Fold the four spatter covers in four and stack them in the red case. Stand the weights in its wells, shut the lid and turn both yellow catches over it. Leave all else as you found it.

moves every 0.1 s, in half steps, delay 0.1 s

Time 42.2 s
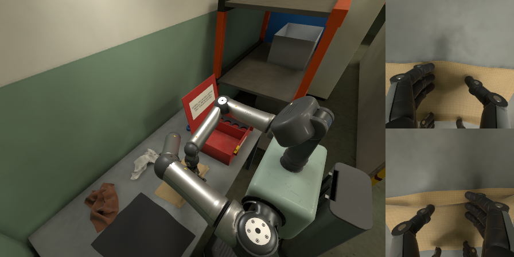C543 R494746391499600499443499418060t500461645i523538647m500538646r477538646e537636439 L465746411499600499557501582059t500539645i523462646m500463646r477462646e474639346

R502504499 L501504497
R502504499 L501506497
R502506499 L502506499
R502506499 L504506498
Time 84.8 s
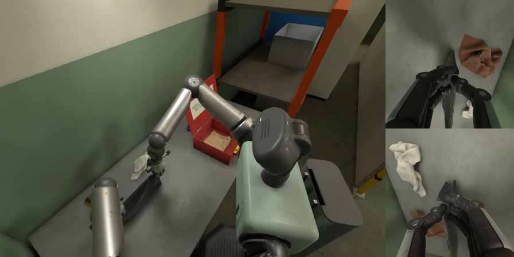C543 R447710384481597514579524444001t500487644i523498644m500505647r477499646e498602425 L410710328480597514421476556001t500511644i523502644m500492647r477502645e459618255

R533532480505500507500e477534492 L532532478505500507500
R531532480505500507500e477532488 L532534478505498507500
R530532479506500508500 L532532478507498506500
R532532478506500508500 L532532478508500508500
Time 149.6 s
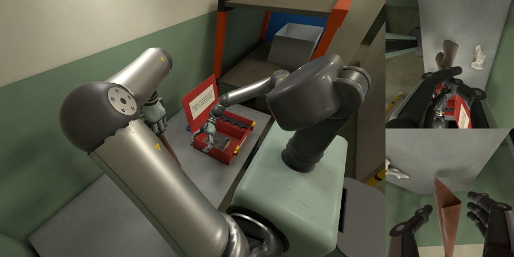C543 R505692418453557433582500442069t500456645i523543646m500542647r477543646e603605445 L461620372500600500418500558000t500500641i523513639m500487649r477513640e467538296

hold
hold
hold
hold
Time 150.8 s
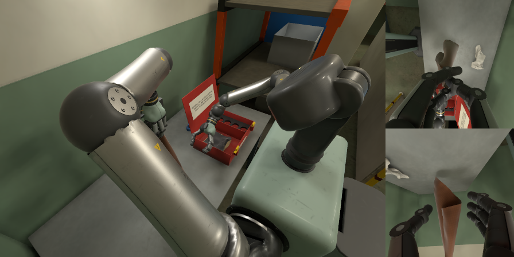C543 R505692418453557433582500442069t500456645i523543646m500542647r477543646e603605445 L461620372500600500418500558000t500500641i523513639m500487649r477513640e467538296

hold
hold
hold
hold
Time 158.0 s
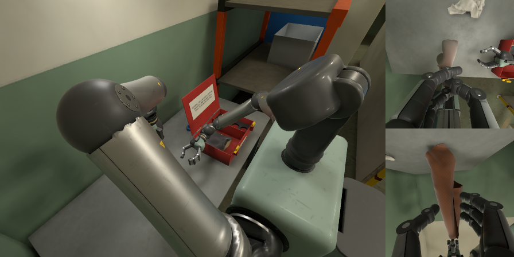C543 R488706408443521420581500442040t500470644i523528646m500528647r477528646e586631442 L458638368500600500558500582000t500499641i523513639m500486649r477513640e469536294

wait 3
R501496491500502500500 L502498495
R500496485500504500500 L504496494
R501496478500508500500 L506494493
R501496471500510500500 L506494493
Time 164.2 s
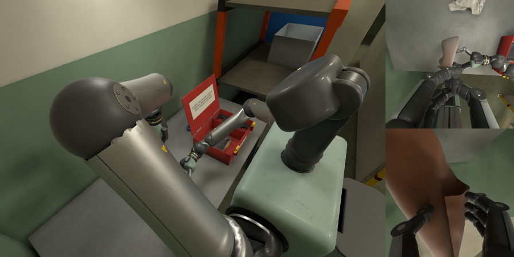C543 R475703369445513418583500444059t500460644i523538646m500537647r477538646e576640437 L463634365500600500558500582000t500499641i523513639m500486649r477513640e470534290

hold
hold
hold
hold
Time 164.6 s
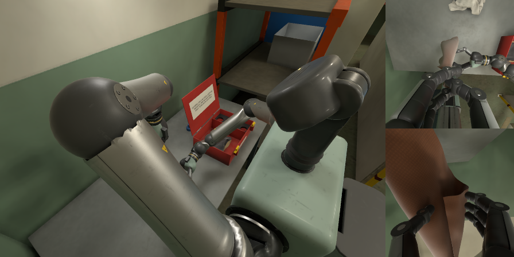C543 R475703369445513418583500444059t500460644i523538646m500537647r477538646e576640437 L463634365500600500558500582000t500499641i523513639m500486649r477513640e470534290

hold
hold
hold
hold
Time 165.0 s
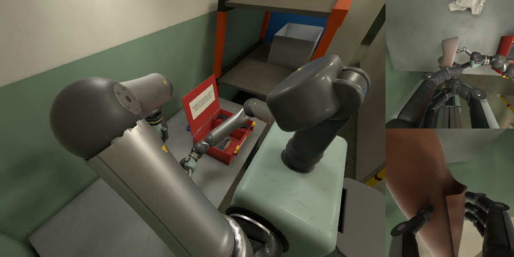C543 R475703369445513418583500444059t500460644i523538646m500537647r477538646e576640437 L463634365500600500558500582000t500499641i523513639m500486649r477513640e470534290

R498498494
R496498491
R493500488
R492500486503500501500
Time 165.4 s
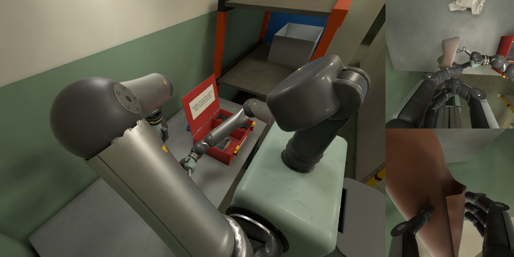C543 R474703368445513418583500444059t500460644i523538646m500537647r477538646e575640437 L463634365500600500558500582000t500499641i523513639m500486649r477513640e470534290

R491498484
R490498482
R490498481
R488500483
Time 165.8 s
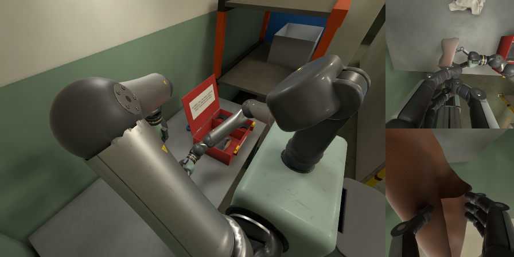C543 R472703365445514418583501444059t500460644i523538646m500537647r477538646e573641436 L463634365500600500558500582000t500499641i523513639m500486649r477513640e470534290

R489500485
R491498484500498500500e481498495
R495498487
R496500491
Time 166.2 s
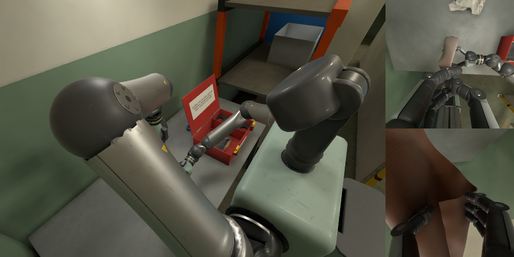C543 R470703362446514417584500445059t500460644i523538646m500537647r477538646e570641435 L463634365500600500558500582000t500499641i523513639m500486649r477513640e470534290

R498500494
hold
hold
hold
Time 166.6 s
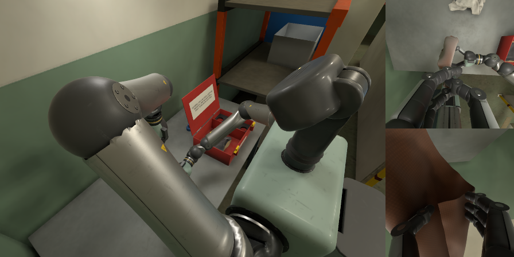C543 R469703362446514417584500445059t500460644i523538646m500537647r477538646e569641435 L463634365500600500558500582000t500499641i523513639m500486649r477513640e470534290

hold
hold
hold
hold
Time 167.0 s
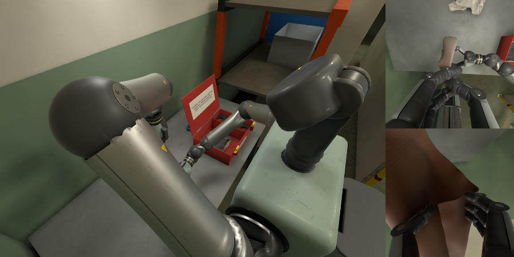C543 R469703362446514417584500445059t500460644i523538646m500537647r477538646e569641435 L463634365500600500558500582000t500499641i523513639m500486649r477513640e470534290

R500498496t500503500i500497500m500497500r500497500
R502498495t500505500i500495500m500495500r500495500
R504498494
R504498494t500505500i500495500m500495500r500495500
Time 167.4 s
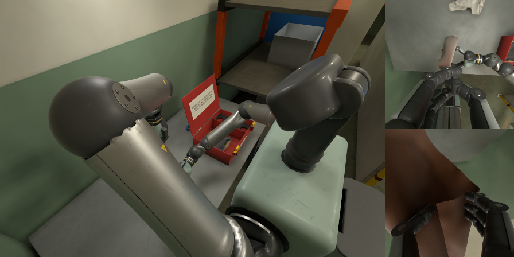C543 R469703362446514417584500445054t500463644i523535646m500535647r477535646e569641435 L463634365500600500558500582000t500499641i523513639m500486649r477513640e470534290

Rt500504500i500495500m500495500r500495500
R504498494t500504500i500495500m500495500r500495500
Rt500504500i500495500m500495500r500495500
R504498494t500504500i500495500m500495500r500495500
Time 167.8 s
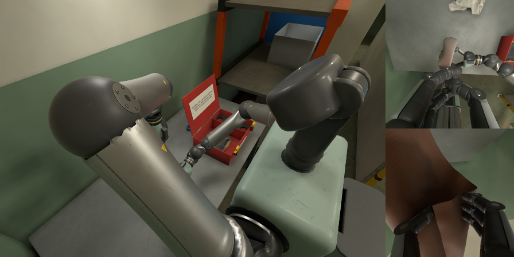C543 R470703361446514417584500445046t500467644i523531647m500530647r477531646e570641435 L463634365500600500558500582000t500499641i523513639m500486649r477513640e470534290

Rt500504500i500495500m500495500r500495500
R504498494t500504500i500495500m500495500r500495500
R504498494500502500500t500504500i500495500m500495500r500495500
Rt500504500i500495500m500495500r500495500
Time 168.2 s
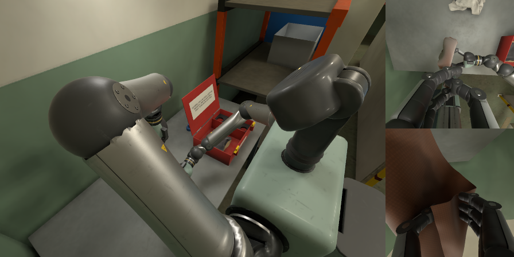C543 R471703360446514417584500445035t500471645i523524646m500524647r477524646e570642435 L463634365500600500558500582000t500499641i523513639m500486649r477513640e470534290

R503498497t500504500i500495500m500495500r500495500
R502498495t500504500i500495500m500495500r500495500
R504500494t500504500i500495500m500495500r500495500
Rt500504500i500495500m500495500r500495500
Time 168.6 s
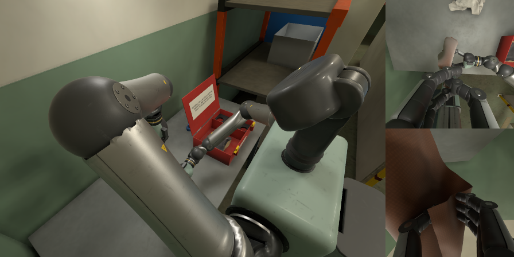C543 R471703360445514418583500444025t500475644i523519646m500518647r477519646e571642435 L463634365500600500558500582000t500499641i523513639m500486649r477513640e470534290

R505498496t500504500i500495500m500495500r500495500
R504498494t500504500i500495500m500495500r500495500
R502498495t500504500i500495500m500495500r500495500
Rt500504500i500495500m500495500r500495500
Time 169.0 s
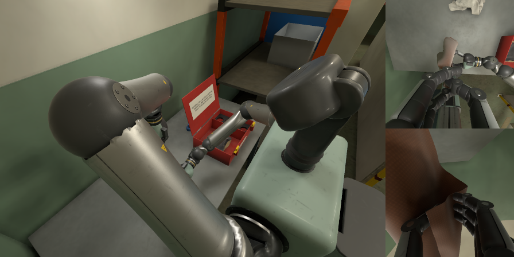C543 R472703359445514418583500444016t500479644i523513647m500513647r477513646e571642435 L463634365500600500558500582000t500499641i523513639m500486649r477513640e470534290

Rt500504501i500495500m500495500r500495500
Rt500504501i500495500m500495500r500495500
Rt500504500i500495500m500495500r500495500
Rt500505500i500495500m500494500r500495500
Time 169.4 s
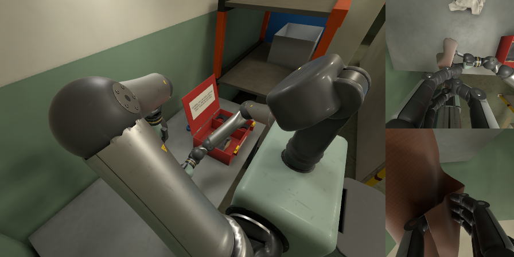C543 R471703359445514418583500444006t500483645i523508647m500507647r477508647e571642435 L463634365500600500558500582000t500499641i523513639m500486649r477513640e470534290

Rt500506500i500495500m500494500r500495500
Ri500495500m500495500r500495500
Rt500506500i500495500r500495500
Rt500507499i500497500
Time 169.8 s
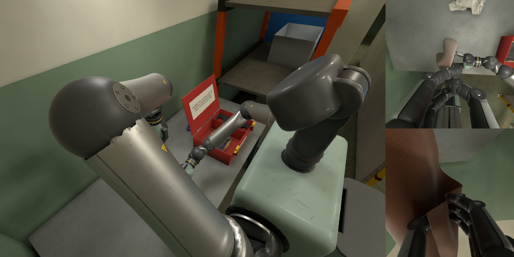C543 R471703359445514418583500444000t500487646i523503647m500504648r477503647e571642435 L463634365500600500558500582000t500499641i523513639m500486649r477513640e470534290

Rt500508499
Rt500509496i500497498m500492496r500497498
Rt500519491i500492496m500487494r500492496
Rt500527484i500487493m500481491r500487493
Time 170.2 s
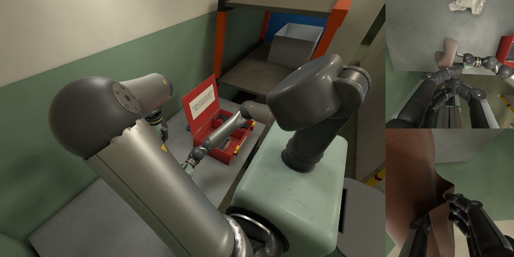C543 R471703359445514418583500444000t500489646i523499646m500506649r477499646e571642435 L463634365500600500558500582000t500499641i523513639m500486649r477513640e470534290

Rt500528483i500488494m500480490r500488494
hold
Ri500497498
Rr500497498
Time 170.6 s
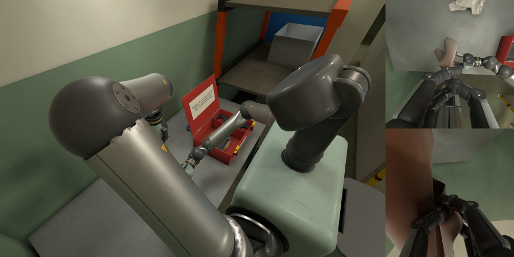C543 R471703359445514418583500444000t500494644i523487640m500508649r477489641e571642435 L463634365500600500558500582000t500499641i523513639m500486649r477513640e470534290

hold
hold
Rr500498499
hold
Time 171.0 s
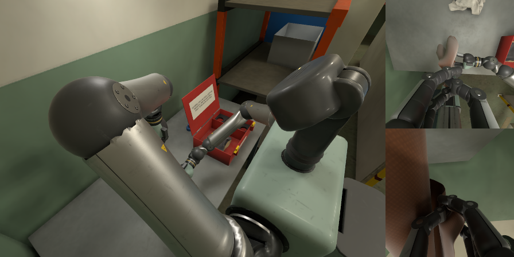C543 R471703359445514418583500444000t500494644i523487640m500508649r477489641e571642435 L463634365500600500558500582000t500499641i523513639m500486649r477513640e470534290

hold
hold
hold
hold
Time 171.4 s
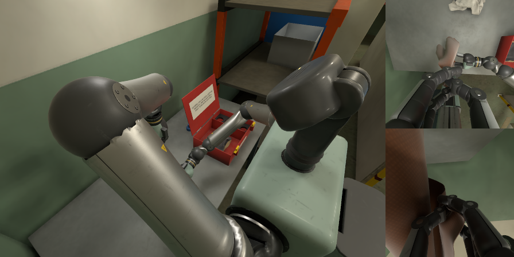C543 R471703359445514418583500444000t500494644i523487640m500508649r477489641e571642435 L463634365500600500558500582000t500499641i523513639m500486649r477513640e470534290

hold
hold
hold
hold
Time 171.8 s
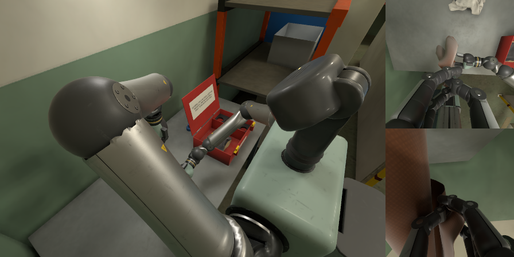C543 R471703359445514418583500444000t500494644i523487640m500508649r477489641e571642435 L463634365500600500558500582000t500499641i523513639m500486649r477513640e470534290

hold
hold
hold
hold
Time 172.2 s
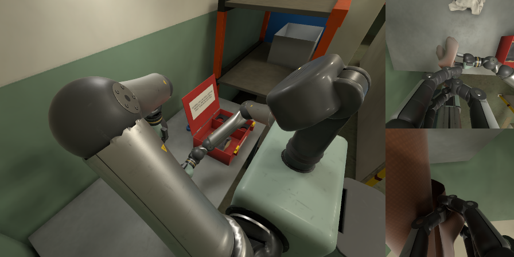C543 R471703359445514418583500444000t500494644i523487640m500508649r477489641e571642435 L463634365500600500558500582000t500499641i523513639m500486649r477513640e470534290

hold
hold
hold
hold
